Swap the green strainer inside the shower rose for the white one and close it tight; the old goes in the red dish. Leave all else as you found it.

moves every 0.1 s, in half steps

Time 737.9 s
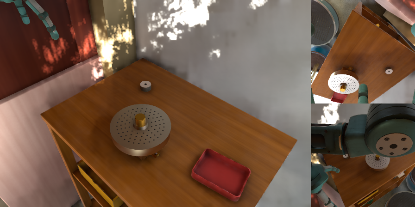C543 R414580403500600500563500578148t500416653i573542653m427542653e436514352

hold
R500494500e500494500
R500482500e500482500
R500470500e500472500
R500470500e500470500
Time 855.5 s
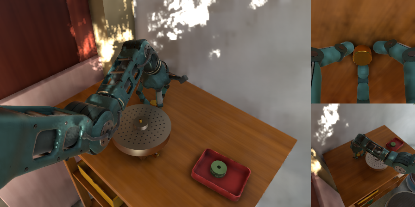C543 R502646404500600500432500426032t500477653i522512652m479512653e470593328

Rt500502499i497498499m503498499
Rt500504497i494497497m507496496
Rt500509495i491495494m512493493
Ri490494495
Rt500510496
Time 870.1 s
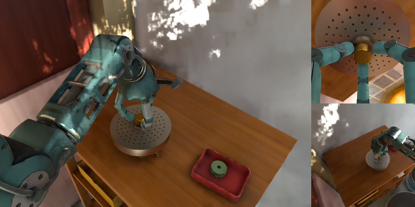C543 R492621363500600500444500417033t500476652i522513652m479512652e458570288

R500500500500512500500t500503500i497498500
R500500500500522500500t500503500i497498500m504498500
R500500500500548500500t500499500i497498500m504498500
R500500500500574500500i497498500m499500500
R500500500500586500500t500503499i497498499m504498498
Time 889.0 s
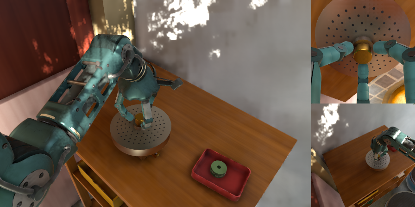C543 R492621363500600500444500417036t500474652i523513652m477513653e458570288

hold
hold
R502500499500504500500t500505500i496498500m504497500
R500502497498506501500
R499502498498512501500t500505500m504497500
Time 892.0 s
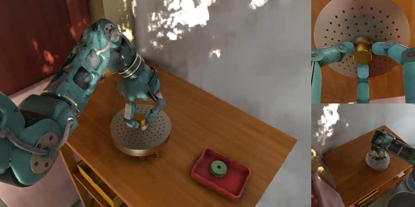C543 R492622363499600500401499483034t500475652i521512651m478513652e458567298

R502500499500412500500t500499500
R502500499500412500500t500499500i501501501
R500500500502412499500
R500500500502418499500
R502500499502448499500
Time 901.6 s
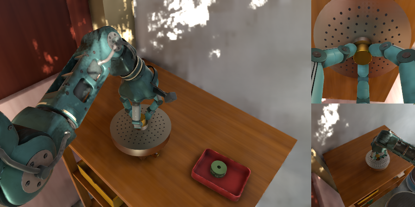C543 R492622363500600500412499452023t500480652i516509651m482510651e458569293

hold
hold
hold
R498500501500520500500t500528484i470482477m533481476
R500500500500540500500t500529483i468481475m534480474
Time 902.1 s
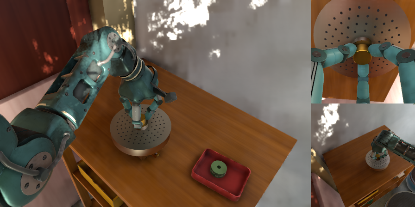C543 R492622363500600500408500461023t500480652i516509651m482510651e458569292

R500500500500546500500t500529482i468481474m534480473
R500500500500548500500m534479473
R500500500500548500500m534479473
R500500500498548501500
R500500500498550501500
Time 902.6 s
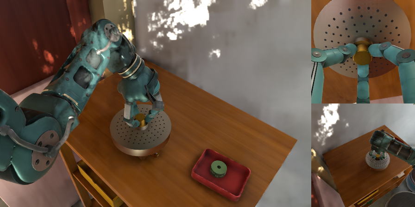C543 R492622363499600500400499503023t500480651i516509651m482510651e458567299

R500500500499552498500
R500500500499550498500
R501500502500548500500
R501500502498532501500
hold
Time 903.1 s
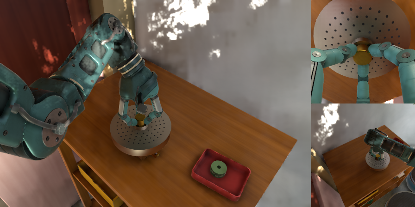C543 R492622363500600500407500537022t500480651i516509651m482510651e460564306

R500500500500506500500
Ri467481474m534479473
Rm534479473
Rm534479473
Rm534479473
R501500502m534479473
Rm534479473
Rm534479473
Rm534479473
Ri467482474m534478473
Rm534478473
R501500502500504500500t500515493i482490489m519488489
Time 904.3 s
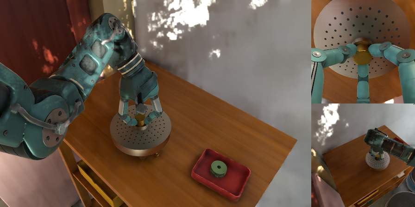C543 R492622363500600500407500537023t500480651i516509651m482510651e460564306

R501500502500502500500t500501500i499500500m501500500
R501500502500500500500t500499500i501500500m499500500
Rt500499500i501500500m499501500
R501496502t500498499i501500499
R498486501t500498499i501501499m498501499
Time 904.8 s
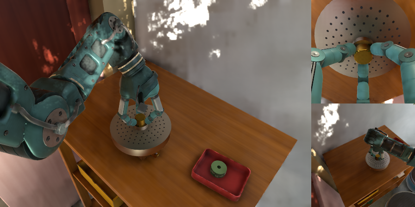C543 R492621363500600500407500536029t500478651i519511652m480512652e460564306

R498470501500500500500t500491500i509505500m492504500
R500456500500498500500t500485501i514508501m487507501
R500448500t500482501i517510501m484509501
R500440500500498500500
R501442502500496500500t500493500
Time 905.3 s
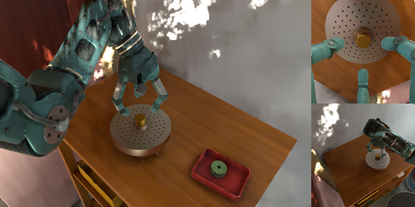C543 R492608364500600501406500535067t500458652i536521652m464521652e460564307

R501452502
R500468500
hold
R500498500
hold
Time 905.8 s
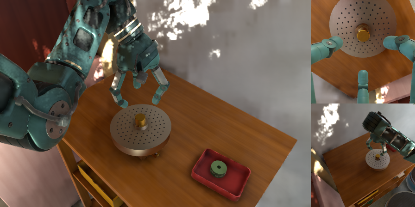C543 R492602364500600500406500534070t500457652i537522652m463522652e460563308

hold
hold
hold
hold
hold
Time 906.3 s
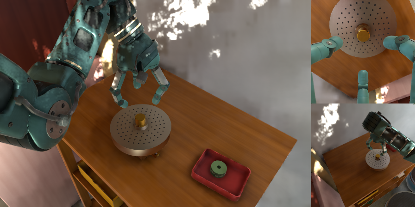C543 R492602364500600500406500534070t500457652i537522652m463522652e460563308

done
